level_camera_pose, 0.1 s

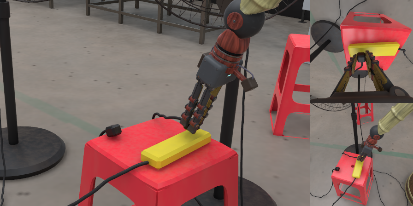R 117 428 959, -26 94 24, -68 0 -74, 29. Camera 962, 2 38 93, 100 -5 0
R529607490474594524432500426029

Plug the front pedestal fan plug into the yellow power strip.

R529607490474594523432500426000
